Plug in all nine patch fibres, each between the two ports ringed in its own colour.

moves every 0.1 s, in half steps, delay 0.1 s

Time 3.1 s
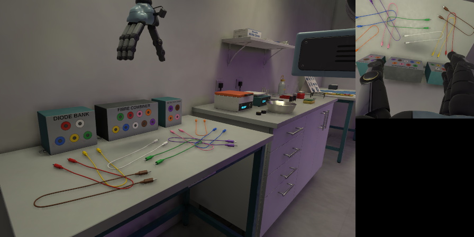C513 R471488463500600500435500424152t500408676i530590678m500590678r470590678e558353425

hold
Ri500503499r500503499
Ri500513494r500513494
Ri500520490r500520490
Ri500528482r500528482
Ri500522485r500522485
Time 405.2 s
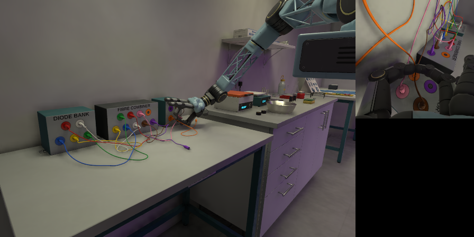C513 R502568531417551476460416463000t500490658i530619661m500508661r470620661e618443508

Ri500492506r500492506
R482500510t500520485i500494504m500466472r500494504
R491500505t500512490i500501500m500477482r500500499
R500502500t500496497i500510493m500498494r500509493
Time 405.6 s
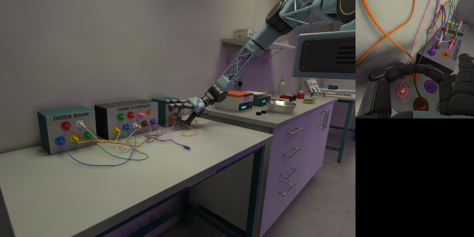C513 R502568531417551476460416463000t500490657i530611668m500508661r470611668e618443508

R506500500t500487501i500513490m500513499r500513490
R511496504t500485501i500507494m500516500r500513490
R519488507t500487502i500505496m500516502
R527480506t500493501i500505496m500507501
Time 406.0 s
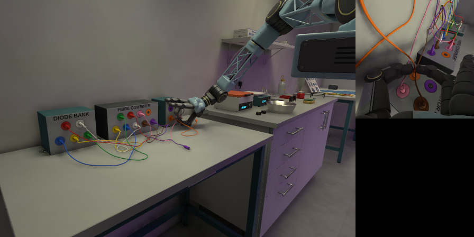C513 R503568532417550476460416462010t500482657i530620662m500516659r470621660e619442508

R543464497t500498500e534462494
R559450488502502499500i500504496m500499500e553442488
R571442490506508492500e565422480
R577444499511516485500
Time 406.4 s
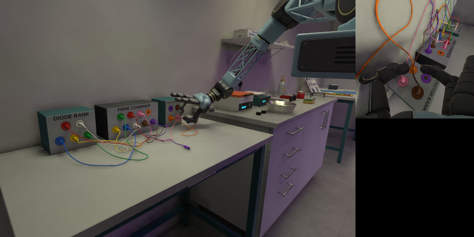C513 R511561531417551477459417462024t500475657i530623658m500523660r470625657e626434506

R580454512516528478500
R578464522517536471500
R565476525516538470500
R548486527515536471500
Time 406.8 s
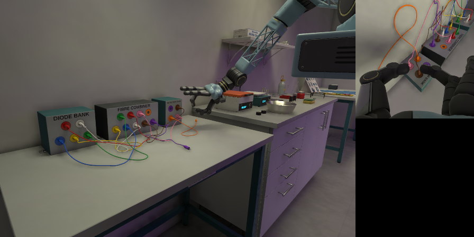C513 R528552534423564498441428464023t500476658i530624657m500522660r470625657e641416499

R541496528512536471500
R542498532509538468500e536502490
R541498538508542466500e496486495
R537500548507546462500e449466502
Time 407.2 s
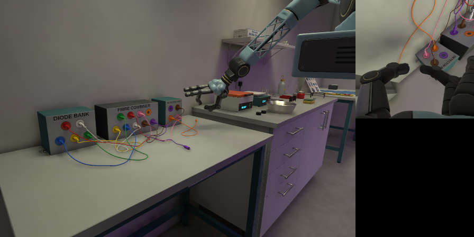C513 R538550541442578522419446478023t500476658i530624657m500522660r470625657e653413495

R538504555504548459500
R530514561500548460500
R520522565498548462500e373488516
R497534569497544466500e375524525
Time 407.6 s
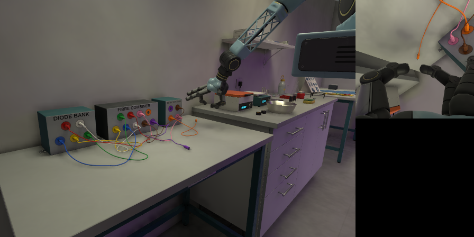C513 R547552552475589538405470506023t500476658i530624657m500522660r470625657e638406496

R473546569495536473500e383558531
R449562563494528481500e393582533
R434574552497518487500e402598531
R435570536499508493500e421588522
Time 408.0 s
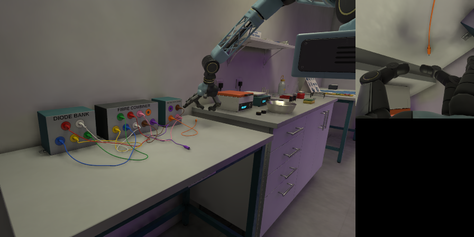C513 R546559564501593538405489531023t500476658i530624657m500522660r470625657e615416502

R448558519e440568513
R465540509e463542506
R477526504e480522502
R487512501e490510501
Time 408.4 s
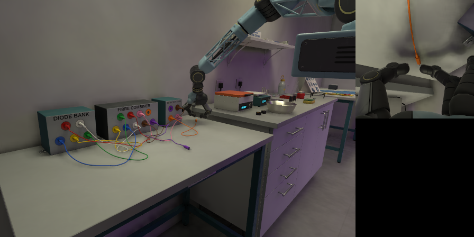C513 R534573570508593535407494536023t500476658i530624657m500522660r470625657e603430505

R496504501
hold
hold
R498508501500498500500
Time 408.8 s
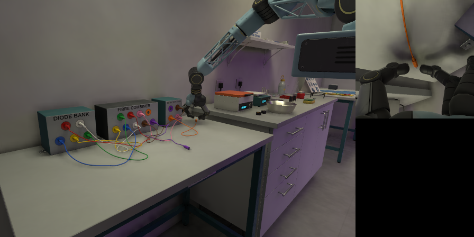C513 R533575571507593536407493536023t500476658i530624657m500522660r470625657e602432505

R497512503
R497516503
R498514501
R499512498
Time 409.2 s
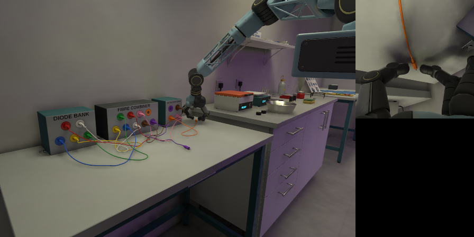C513 R532577571507593536407493535023t500476658i530624657m500522660r470625657e601433505

R499508498
hold
R500502500
R500500500501500502500
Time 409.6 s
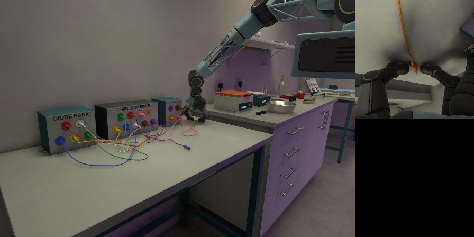C513 R532579571507593536407493535023t500476658i530624657m500522660r470625657e600435506

hold
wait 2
R500504500
R500506500
R500500500t500500501
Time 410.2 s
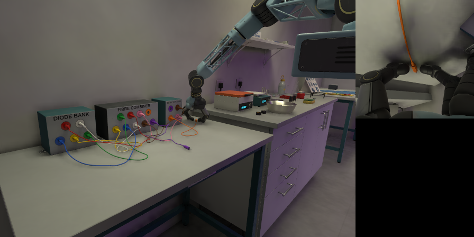C513 R532579571507593537407493535022t500476657i530624657m500522660r470625657e600435506

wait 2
Rt500500501
hold
Rt500500501
Rt500501501m500499501
Rt500504500m500496500
Rt500505500m500495500
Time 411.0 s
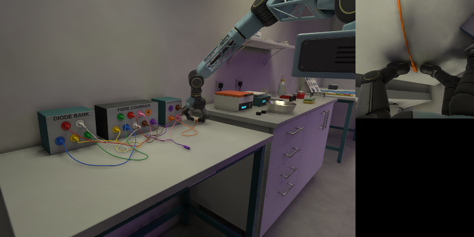C513 R532579571507593537407493535022t500477658i530624657m500522660r470625657e600434506

Rm500495500
R499500498t500503500m500495500
Rt500503500m500495500
Rt500503500m500495500
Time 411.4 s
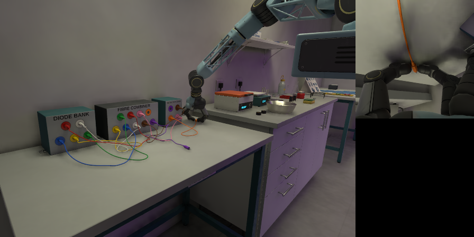C513 R532579571507593537407493535011t500481658i530624657m500516660r470625657e600434506

Rt500504500m500495500
Rt500504500m500495500
Rt500505497i500498502m500491495r500498501
Rt500511492i500494505m500480486r500495504
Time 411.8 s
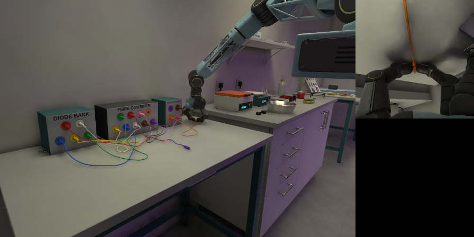C513 R532579571507593537407493535005t500484658i530624657m500513661r470625657e600434506

Rt500517488i500493506m500471477r500493506
Ri500492506m500472478r500492506
Rt500515491i500492506m500474482r500492506
R502494499t500512493i500492506m500479486r500492506
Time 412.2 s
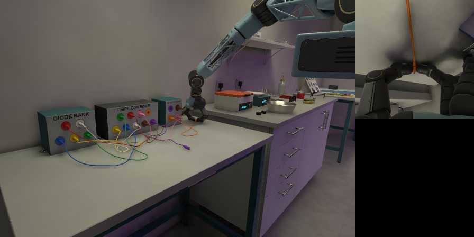C513 R532579571506593537407492535004t500484658i530618662m500512661r470617663e600434506

R504488499t500514491i500492506m500476483r500492505
R509476498t500516490i500492505m500473481r500492505
R514464498t500515491i500492505m500474482r500492505
R533446489t500513492i500492505m500478485r500492505e533448492
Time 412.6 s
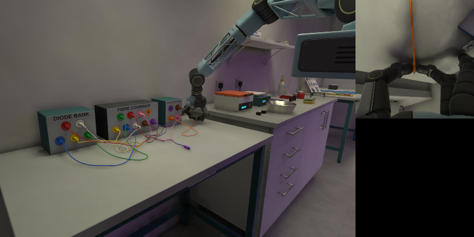C513 R533575571506593537407492535004t500484658i530610668m500512661r470607670e601432505

R554434477500498500500t500510494i500492505m500482488r500492505e555428487
R568426456501492504500t500511493i500492505m500480487r500492504e574408478
R569430436504486510500t500513492i500492504m500477484e583402470
R553442421506476516500t500515490m500474481e593412466
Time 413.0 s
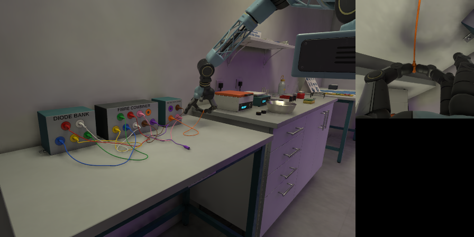C513 R544562564503592538406490531004t500484658i530601674m500512661r470598675e611417502

R533456413507468523500t500517489m500471479r500497501e605436469
R507470408504462529500t500519487i500497501m500469475e615472476
R489478411502460533500t500521485m500466472
R470484412499458535500
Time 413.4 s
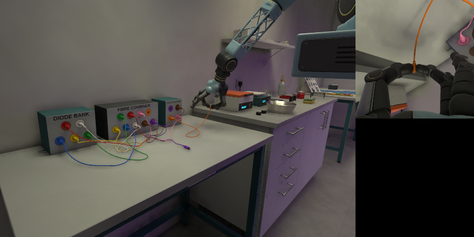C513 R549553546478589540404473508004t500484658i530595676m500512661r470595676e633404496

R459488411496458535500
R448488410495458534500
R441490411495458534500
R436494415492458534500
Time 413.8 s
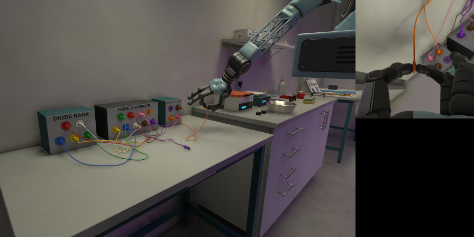C513 R539550527448581528415451482004t500484658i530594676m500512661r470594676e655412494

R434496419489458533500
R428498425487456530500
R422498427485458529500
R413500428486462526500e436526530
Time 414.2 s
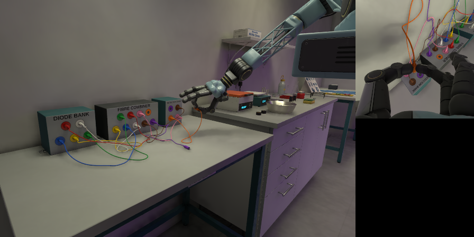C513 R525548510427568503436433463004t500484658i530594676m500512661r470594676e662424496

R401500430486468520500e420528533
R385500436489476515500t500519487m500468474e406536535
R379504441492484509500t500517489i500498501m500471478r500499501
R387508466495490507500t500514491i500495502m500475482r500495502
